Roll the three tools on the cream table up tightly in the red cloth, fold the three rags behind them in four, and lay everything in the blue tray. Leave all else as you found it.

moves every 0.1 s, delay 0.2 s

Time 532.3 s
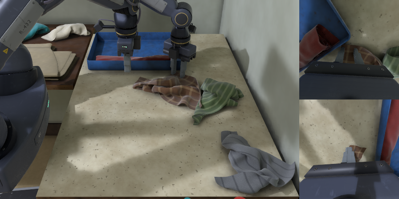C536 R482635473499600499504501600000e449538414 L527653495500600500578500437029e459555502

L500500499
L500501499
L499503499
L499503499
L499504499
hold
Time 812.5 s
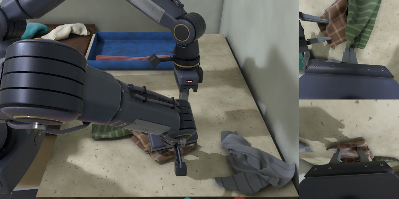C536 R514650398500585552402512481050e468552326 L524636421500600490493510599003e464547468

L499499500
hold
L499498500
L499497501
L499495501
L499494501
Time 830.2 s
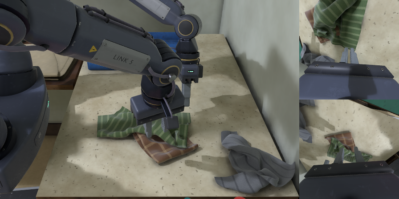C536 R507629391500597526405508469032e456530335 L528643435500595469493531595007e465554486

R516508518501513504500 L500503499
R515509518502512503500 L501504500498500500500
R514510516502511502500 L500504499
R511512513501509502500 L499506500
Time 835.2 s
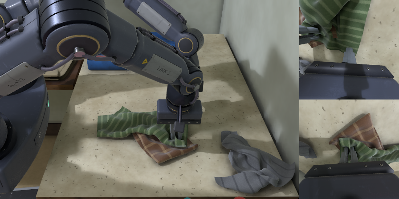C536 R519649407500598520400499501008e473543354 L528652432500598480493520598000e468557477

R499499500500500500497
hold
hold
R499499500500500500504
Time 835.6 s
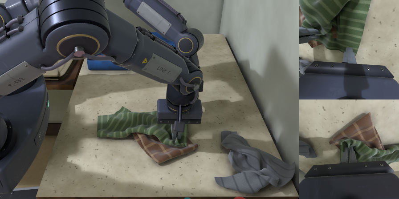C536 R519649407500598520400500501002e473543354 L528652432500598480493520598000e468557477

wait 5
L499500500
L499501500
L499502500
L499503500
L499503499
hold
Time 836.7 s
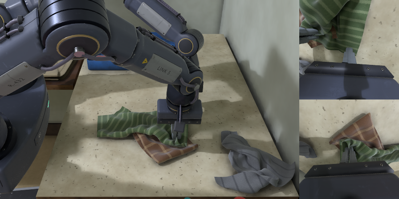C536 R519649407500598520400500501002e473543354 L528653432500598480493520598000e468557477

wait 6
L498502501
hold
L499503503
L499503505
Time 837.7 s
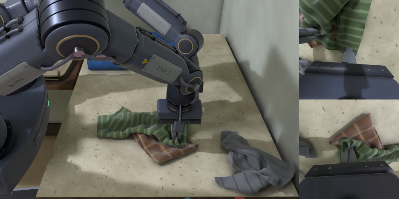C536 R519649407500598520400500501002e473543354 L528653432500598480493520598000e468557477

L498503507
L498503508
L498503509
L498504510
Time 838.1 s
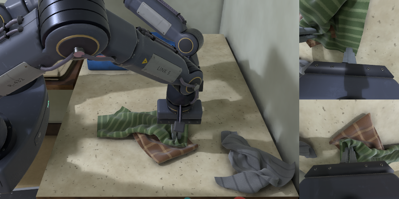C536 R519649407500598520400500501002e473543354 L529653434500598480493520598000e468557479

L498504509
L498504509
L497504507
L497504505
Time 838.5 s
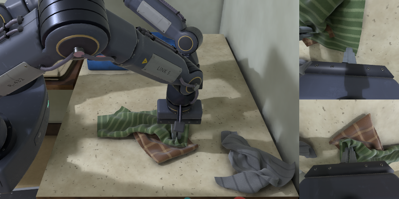C536 R519649407500598520400500501002e473543354 L529653437501598480493520598000e467557480

L497504503
hold
hold
hold
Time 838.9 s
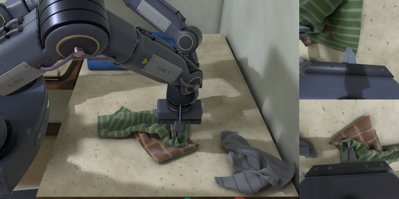C536 R519649407500598520400500501002e473543354 L529653438501598480493520598000e467557481

R499498500501500500500
R500496500502500500500
R500492499503500499500
R500488498504500499500
R500485497506500500500 L498503502
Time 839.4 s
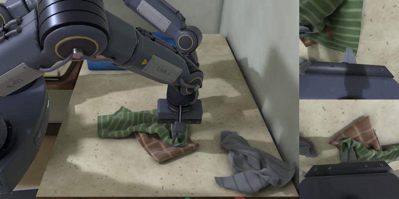C536 R520647407500597522400500501002e472543353 L529653438501598480493520598000e467556481

R500484497507500500500
R501484496507500500500
R501485495508500500500
R501489493509500500500
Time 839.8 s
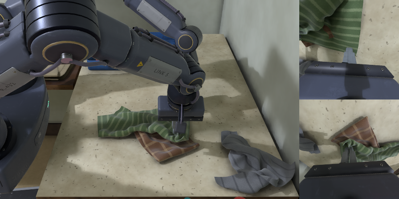C536 R520641405501595531400500501002e469541346 L529653439500598480493520598000e467557481

R501491490509500500500
R501494489510500500500
R502495488511500500500
R502496488511500500500
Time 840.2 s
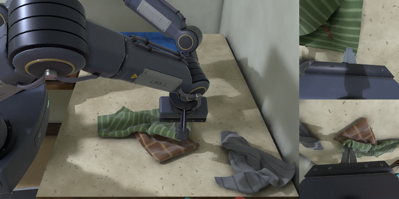C536 R521637402501590543400500501002e467543336 L529653439500598480493520598000e467557481

R502496487510500500500
R501497487510500500500
R501497488510500500500
R502499490510500500500
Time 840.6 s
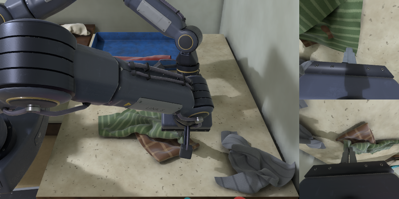C536 R522636396501583556400500501002e465548326 L529653439500598480493520598000e467557481

R502501490510500500500
R501503490510500500500
R501502490509500499500
R501502490508500499500
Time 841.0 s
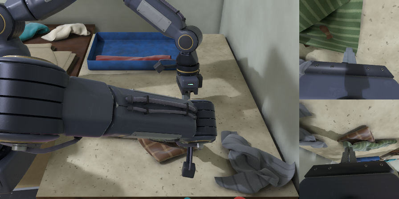C536 R523637392501574567400500501002e463555317 L529653439500598480493520598000e467557481

R502502492507500500500
R501502494505500500500
R500501497503500500500
hold
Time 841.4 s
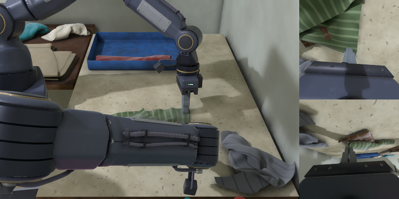C536 R523638389501567574400500501002e462561312 L529653439500598480493520598000e467557481

R499499499500500500500
hold
hold
R500499500499500500500 L497502501500500500534
R500498501497500500500 L497499502
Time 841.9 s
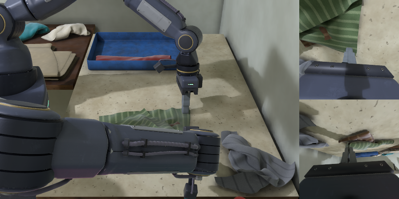C536 R523638388501566576400500501002e462562311 L529653438500598480493520598000e467557481

R499497501495500500500 L497495502499500500500
R499496502493500500500 L498490503
R499495503492500500500 L498485502498500500500
R499495504491500500500 L497483503497500501500
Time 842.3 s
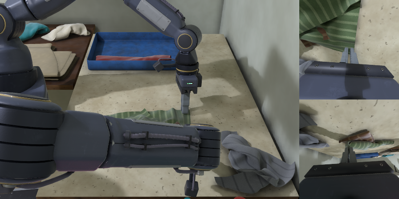C536 R524637388501570572400500501002e462559313 L528651439500598479493521598021e466555482

R499495503490500500500 L495483503
R499496503490500500500 L492483504498500500500
R499496503490500500500 L487486503498500500500
R499497503491500500500 L483487505498500500500
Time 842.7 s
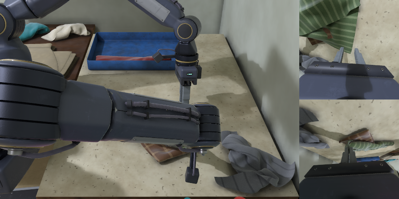C536 R524636390500579562400500501002e463552320 L527644440500597476493524597034e464551485

R499497504491500500500 L479488505498500500500
R499497503491500500500 L477488506498500500500
R499497503491500500500 L475488506498500500500
R499497502491500500500 L475489506498500500500
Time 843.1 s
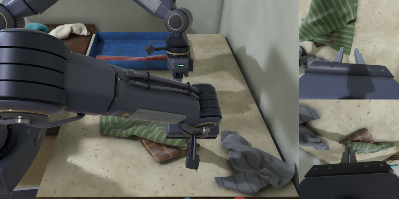C536 R524635391500586551400500501002e464546326 L519639442500596474492526596034e458544490

R499497502491500500500 L475490505
R499498502491500499500 L475491504498500500500
R499499503491500499500 L476493504
R499498502491500500500 L476496504
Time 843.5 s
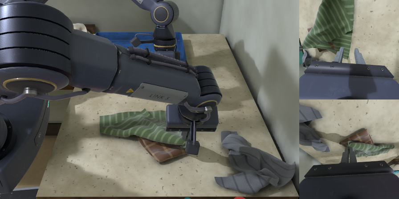C536 R524634392500592540400500501002e465542332 L509635444500596471492529596034e451538495

R499498501491500500500 L477498502
R499498501491500500500 L476499502
R499499502491500500500 L476499502
R499499501491500500500 L476499502
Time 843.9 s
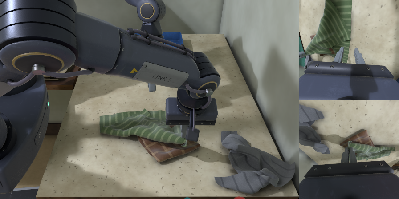C536 R524634392500596528400500501002e465539339 L500634445500596471492529595034e446533497

R499499501492500500500 L479499501e491495506
R499498501493500499500 L482499501
R500498501495500499500 L487500500
R499499500497500500500 L491500501
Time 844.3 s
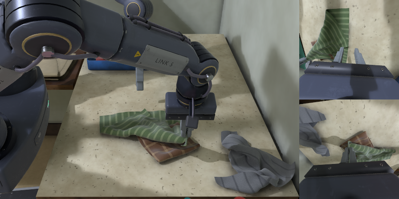C536 R524633393500599517400500501002e466537345 L491634446500596471492529595034e441530499

hold
L498499500
hold
hold
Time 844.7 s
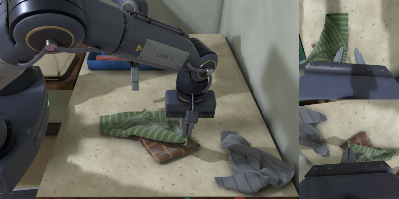C536 R524633393500599515400500501002e466537347 L489634446500596471492529595034e440529500

L500501499501501500505
L501502498502503500500
L502504497504505499500
L503507496506506499497
L505509494507508498500
L506510494508509498500
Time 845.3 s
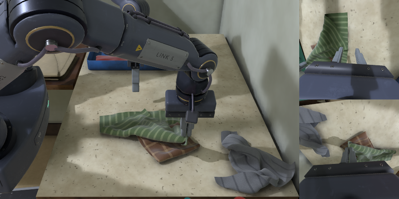C536 R524633393500599515400500501002e466537347 L490636445499597474497526597039e443530496

L506510494509510498500
L506510494509510498500
L506511493509509498500
L506512494508508498500
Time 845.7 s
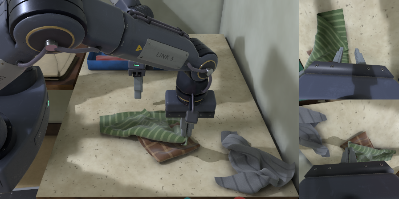C536 R524633393500599515400500501002e466536347 L493640443499599486511514598036e449531489

L505513494508508498500
L503515495508507498500
L502515495508506499500
L501513497507505499500
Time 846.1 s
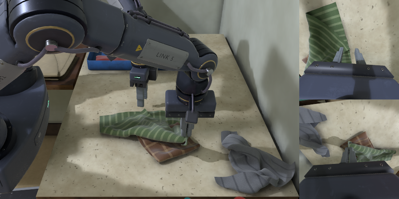C536 R524633393500599515400500501002e466536347 L495646440500600498523502597036e454534480

L500510497505503499500
L500506499503502499500
hold
hold
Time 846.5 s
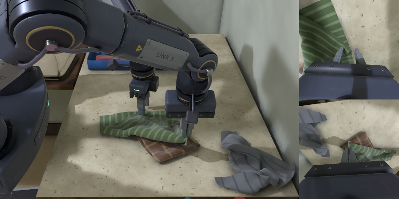C536 R524633393500599515400500501002e466536347 L496651439502600506528494596036e457536474

L499499500
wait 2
L499500500
L499501500
hold
L499501500
L499501500
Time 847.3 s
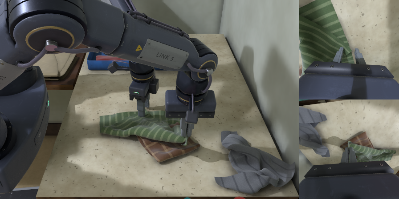C536 R524633393500599515400500501002e466536346 L496652439502600507529493595036e457536474

L499502500
hold
L499501501
hold
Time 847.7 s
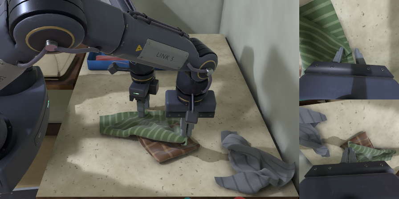C536 R524633393500599515400500501002e466536346 L496652439502600507529493595036e457537473

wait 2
L499500500500500500493
hold
L499500501498500501500
L500501501497499501504
L500500501497499501504
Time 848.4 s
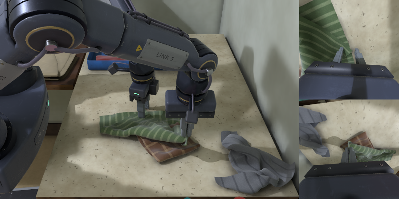C536 R524633393500599515400500501002e466537347 L496652439502600506529493596036e457537474

L499500500498500501504
L499500500499500500500
hold
hold
